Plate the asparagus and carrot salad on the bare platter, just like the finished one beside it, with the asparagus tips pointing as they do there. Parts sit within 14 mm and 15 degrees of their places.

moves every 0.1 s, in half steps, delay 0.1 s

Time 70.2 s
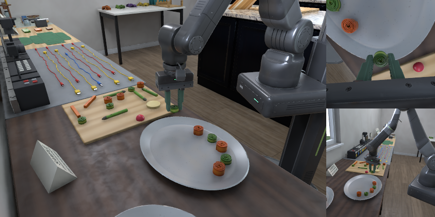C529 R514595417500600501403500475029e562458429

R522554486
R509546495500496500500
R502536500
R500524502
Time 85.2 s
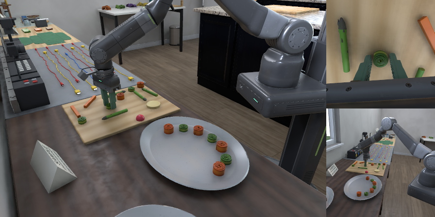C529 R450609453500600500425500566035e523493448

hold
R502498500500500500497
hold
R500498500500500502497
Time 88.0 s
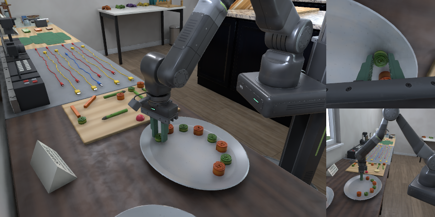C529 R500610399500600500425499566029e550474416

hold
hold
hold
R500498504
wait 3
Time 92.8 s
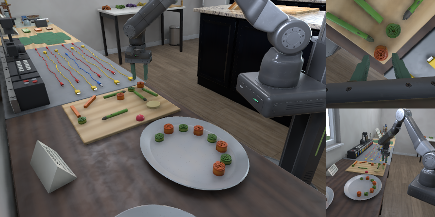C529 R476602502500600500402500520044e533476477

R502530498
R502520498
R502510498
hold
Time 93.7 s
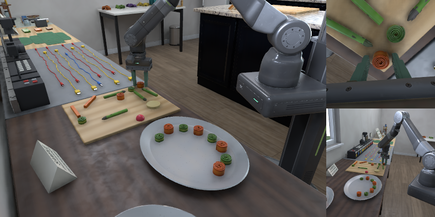C529 R476608502500600500402500520044e531479477

hold
R502498498500500500497
hold
R502498498500500500497
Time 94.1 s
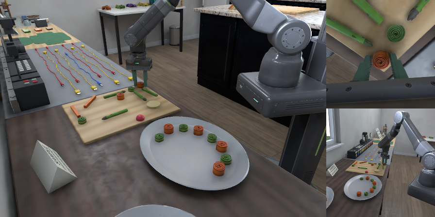C529 R476608502500600500402500520037e531479477

hold
R502498500500500500497
hold
R500498500500500500497
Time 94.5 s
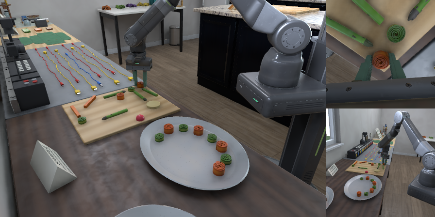C529 R476608502500600500402500520032e531479477

hold
R502484498
R502460498
R506442485
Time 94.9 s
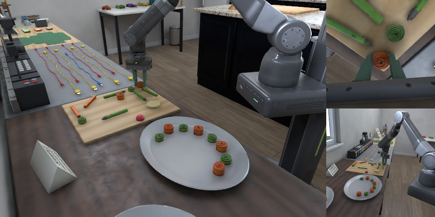C529 R476606502500600500402500520032e533477477

R511438457
R516446429
R520462410
R523478400
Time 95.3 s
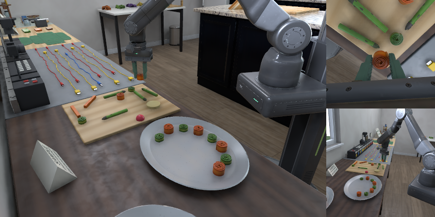C529 R478594491500600500402500520032e540468468

R523488396
R523492396
R523494396
R523496396
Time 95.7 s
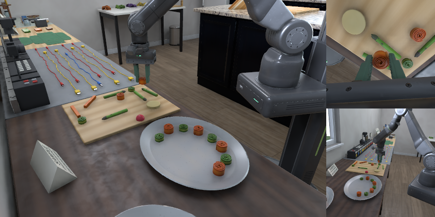C529 R483591468500600500402500520032e545464456

R523498396
R523498396
R523498398
R523500398
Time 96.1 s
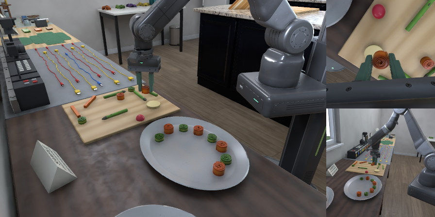C529 R487591447500600500402500520032e548462446

R523500398
R523498396
R523500398
R523504398
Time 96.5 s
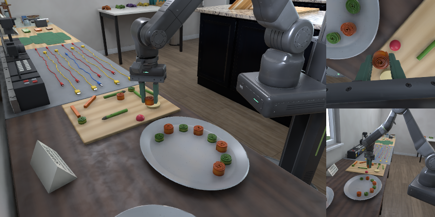C529 R492591421500600500402500520032e553463431

R523506398
R523512400
R521520400
R519532414
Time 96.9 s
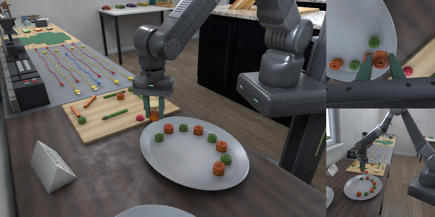C529 R497594398500600500402500520032e556467419

R515544437
R508550465
R503548488
R502538500
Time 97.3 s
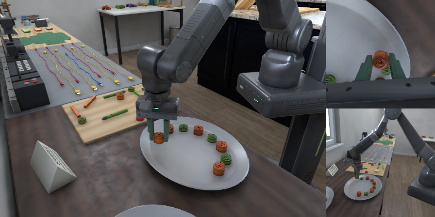C529 R500604386501600500402500520032e553475410

R502524502
R502512502
hold
hold
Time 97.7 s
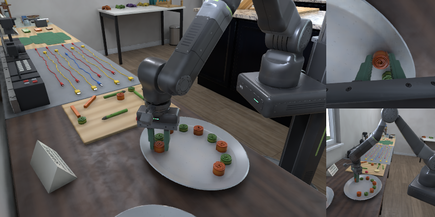C529 R500609386500600500402500520032e552477409

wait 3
R500498504
hold
R502500504
hold
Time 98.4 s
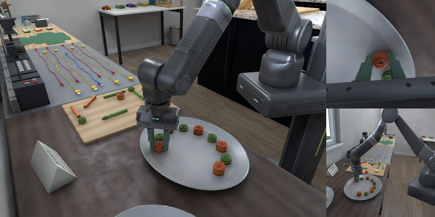C529 R500609386500600500402500520032e552477409

R502498502
R502498502500500502510
hold
hold
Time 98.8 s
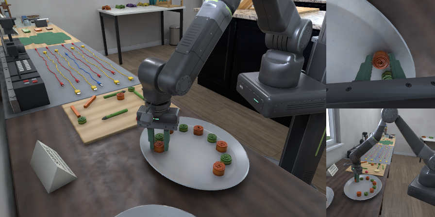C529 R500609386500600500402500520032e552477409

hold
R500492502
R500470502
R498446504
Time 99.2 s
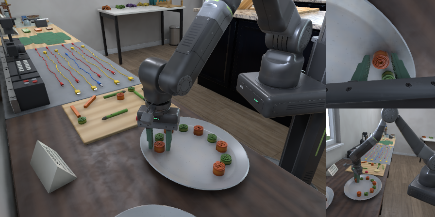C529 R500609386500600500402500520042e552477410

R476436517500498500500
R448440533500494500500
R423456546500494498500
R410472553500494500500
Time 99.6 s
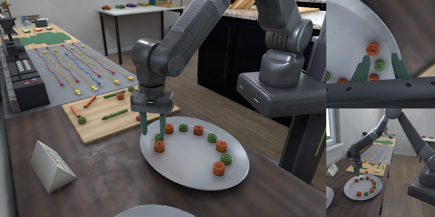C529 R491595391500600500401500517042e551472418

R405484556500494500500
R407490556500494500500
R405494556500494502500
R405498556500492502500
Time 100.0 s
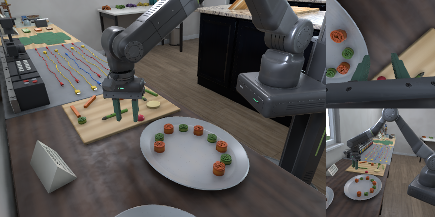C529 R470592403500600500401500513042e540479424

R405500556500492500500
R405502556500494500500
R406504554500494502500
R408506552500494502500
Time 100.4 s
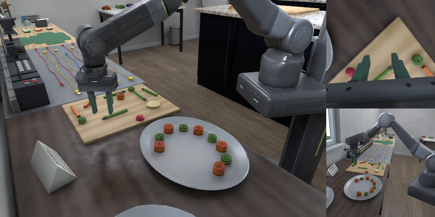C529 R449593415501600500400501507042e528492431

R418510547500494502500
R435514541
R457518525500498500500
R476520514500498500500
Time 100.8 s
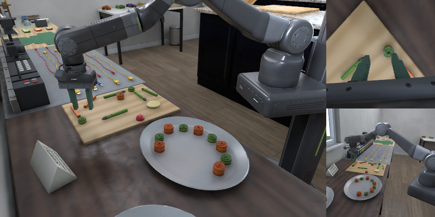C529 R432595425500600500400500504042e519508435

R491512505
hold
hold
hold
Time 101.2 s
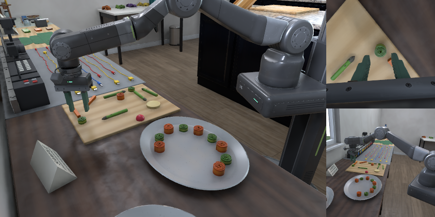C529 R430598426500600500400500503042e518510435

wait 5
R502512500
R502526500
R502536500
R502538502
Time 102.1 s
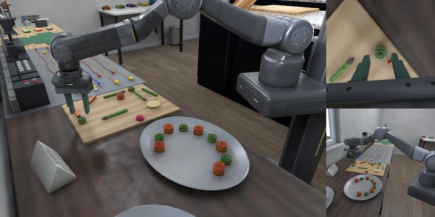C529 R430602426500600500400500503042e517513435

R502532502
R504522500
R502510500
hold
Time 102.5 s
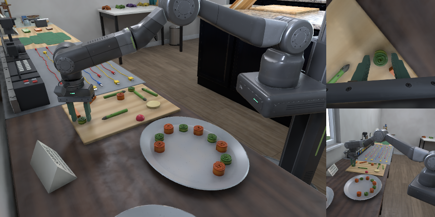C529 R430608426500600500400500503042e516516435

hold
hold
R502498500500500502497
R502498500500500500496
hold
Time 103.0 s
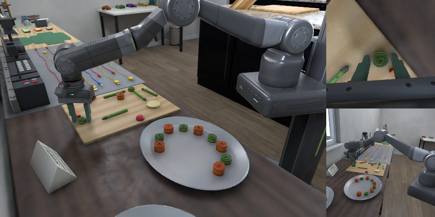C529 R430609426500600500400500503042e516516435

hold
R504498502500500502497
hold
R502496500500500500497
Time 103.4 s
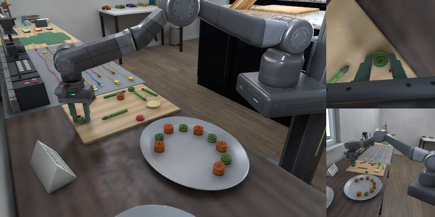C529 R430609426500600500400500503035e516515435

hold
R500498500500500500497
hold
hold
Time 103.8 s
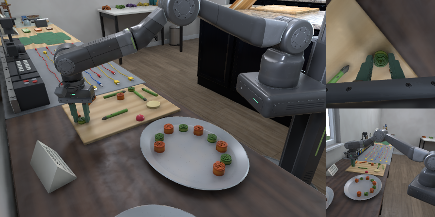C529 R430609426500600500400500503030e516516435

hold
R502486500500500500497
R502462500500500500496
R515442494500498500508
R536436480
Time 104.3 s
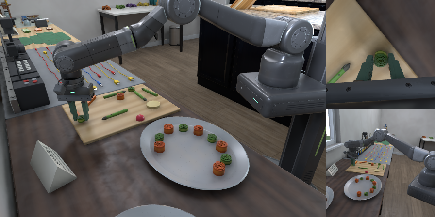C529 R430605426500600500400500503029e517514435

R558444464500500500500
R574462450
R582478445
R587488443
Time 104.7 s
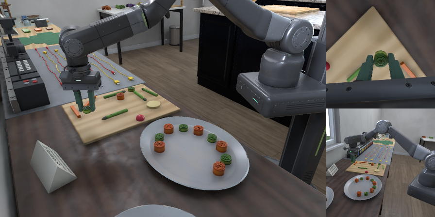C529 R441594418500600500400500502029e525496431

R587490443
R587494443
R587496443
R587498443
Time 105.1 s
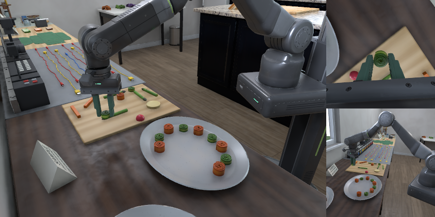C529 R460592405500600500400500502029e536483425

R587498443
R587500443
R586504445
R586508445
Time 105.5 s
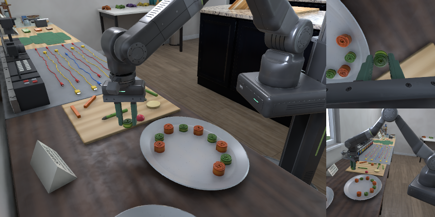C529 R479592392500600500400500502029e547475418

R584512445
R582520445
R571532453
R554546468
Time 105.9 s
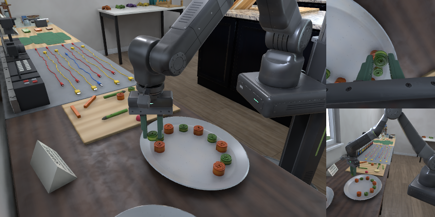C529 R498595380500600500400500502029e557472411

R532550483
R513546493
R502536500
R500524502
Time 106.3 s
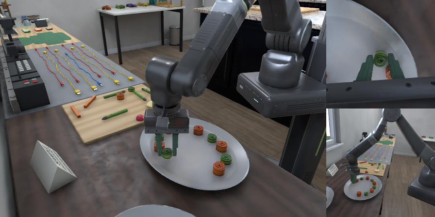C529 R505607374500600500400500502029e557478404

R502512502
R502504502
hold
hold
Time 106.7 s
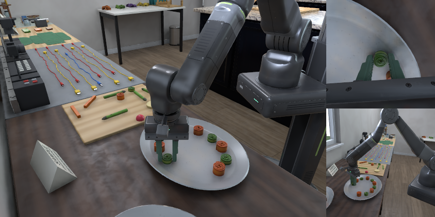C529 R505610374500600500400500502029e556479403

R500500502500500500515
hold
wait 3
R502498502
R502484502
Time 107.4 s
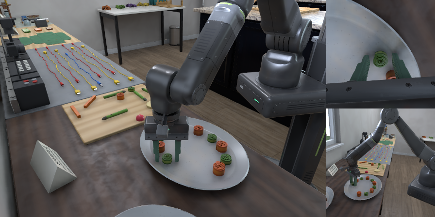C529 R505610374500600500400500502044e556479403

R502460502
R495442513
R484436536
R473444561
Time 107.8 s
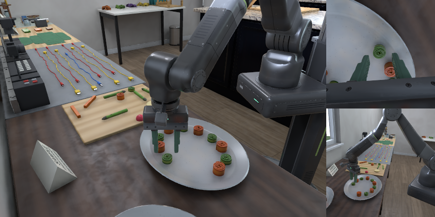C529 R503599378500600500400500502044e558472409

R463462580
R458476590
R456486594
R456490594
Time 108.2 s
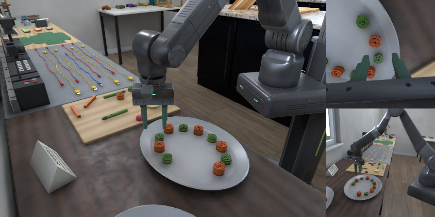C529 R495593394500600500400500502044e556468417

R456494594
R456496594
R455498596
R455498596
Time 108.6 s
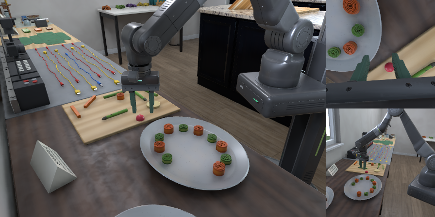C529 R484592418500600500400500502044e548468431

R456498594
R456500594
R456500594
R454500594
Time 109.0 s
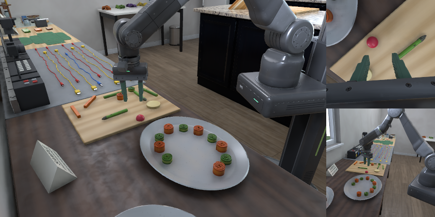C529 R474592438500600500400500502044e541470442

R456500592
R456502592
R456506594
R460510586
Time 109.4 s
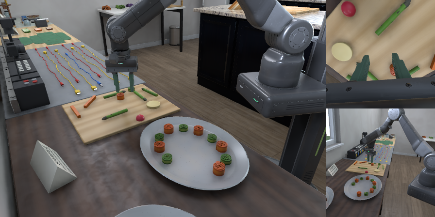C529 R463593459500600500400500502044e534475453

R466512573
R476516552
R487518531
R495514513
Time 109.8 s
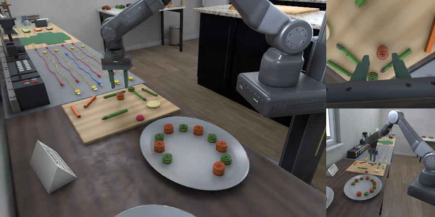C529 R457597471500600500400500502044e529480459

hold
hold
hold
hold
hold
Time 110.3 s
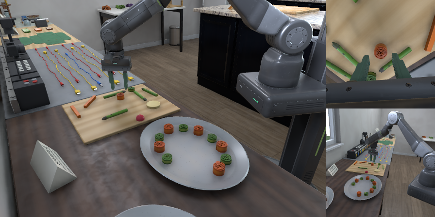C529 R457598472500600500400500502044e529481460

R500498498
hold
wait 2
R502510500
R502524500
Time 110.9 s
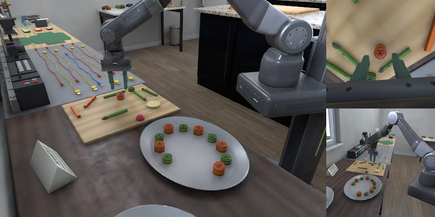C529 R457599472500600500400500502044e528482459

R502534500
R502536500
R502530500
R502520500
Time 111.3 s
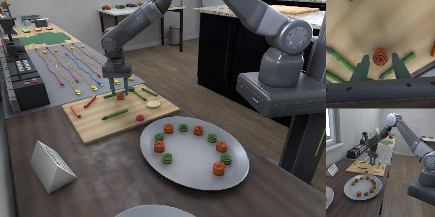C529 R457607472500600500400500502044e525486459

R502510500
hold
hold
R502498498500500502497
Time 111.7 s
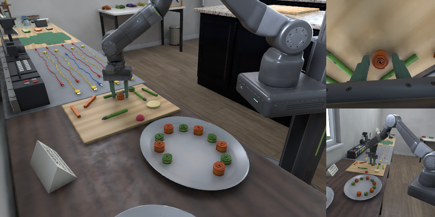C529 R457608472500600500400500502044e525487459

hold
R502498500500500500500
hold
hold
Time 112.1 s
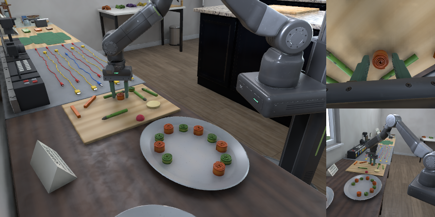C529 R457608472500600500400500502041e525487459

R502498498500500500497
hold
R502498500500500500497
hold
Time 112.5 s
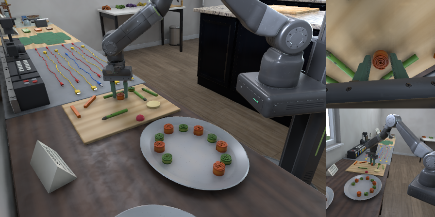C529 R457608472500600500400500502035e525487459

R500498500500500500497
hold
R502500500500500500497
hold
hold
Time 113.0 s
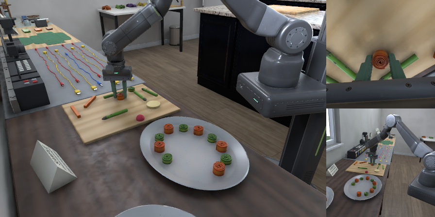C529 R457608472500600500400500502031e525487459

R502494498
R502472498
R504448496
R517438476
R530440447
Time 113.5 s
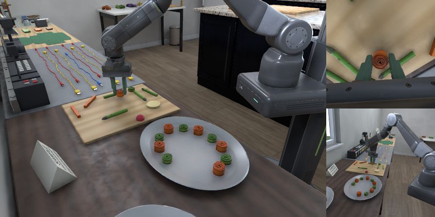C529 R458601471500600500400500502031e529481458

R540454424
R548470411
R553484405
R553490405
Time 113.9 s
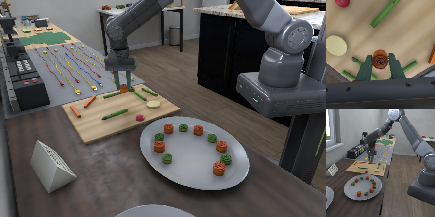C529 R467592453500600500400500502031e538472448

R553494405
R553496405
R553498405
R553498405
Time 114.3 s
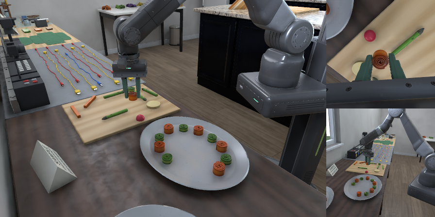C529 R478591432500600500400500502031e545467437

R553498405
R553498405
R552498407
R552498407
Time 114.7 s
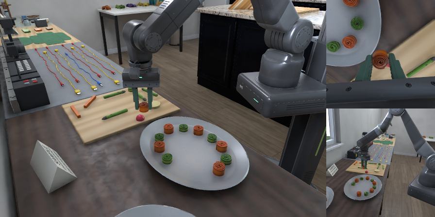C529 R490591411500600500400500502031e553465426

R552500407
R553502405
R553506405
R552508407
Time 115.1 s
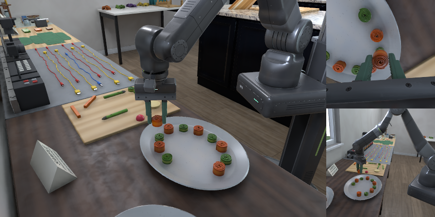C529 R500591392500600500400500502031e558466418

R550516409
R548524413
R540538432
R527548455
